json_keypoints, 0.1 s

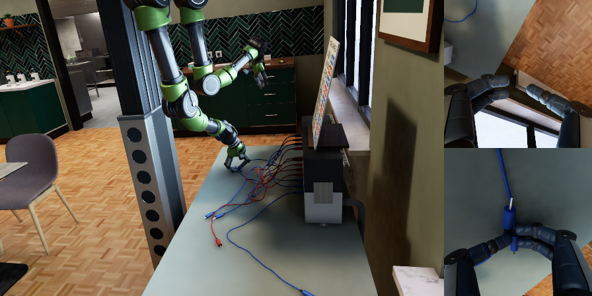R 203 176 -1, -12 6 -99, -84 -54 7, 4, tips 0 -16 125, 12 5 129, -12 5 130. L 316 540 320, 15 5 -99, -46 89 -2, 24, tips 0 21 130, 12 -20 130, -12 -20 130. Base. Camera 510 -1214 679, -24 90 -36, 97 21 -11
{"right": {"points": [217.7, 168.8, 118.2, 213.3, 182.7, -1.5, 193.2, 169.9, 0.1], "thumb": [0.0, -16.3, 125.3], "index": [11.5, 4.5, 129.3], "middle": [-11.5, 4.9, 130.1]}, "left": {"points": [298.8, 534.1, 438.4, 306.3, 559.9, 319.4, 326.6, 521.0, 320.3], "thumb": [0.0, 21.1, 129.5], "index": [11.5, -19.9, 130.4], "middle": [-11.5, -20.0, 130.4]}, "base": [0.0, 0.0, 0.000]}

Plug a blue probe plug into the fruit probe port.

{"right": {"points": [216.9, 167.0, 121.7, 210.4, 179.4, 2.1, 193.6, 168.7, 3.5], "thumb": [0.0, -6.1, 120.5], "index": [11.5, -3.8, 124.4], "middle": [-11.5, -4.8, 124.3]}, "left": {"points": [298.9, 533.9, 438.2, 306.4, 559.9, 319.2, 326.8, 520.9, 320.1], "thumb": [0.0, 21.4, 129.6], "index": [11.5, -19.2, 130.3], "middle": [-11.5, -20.3, 130.4]}, "base": [0.2, 0.0, 0.000]}
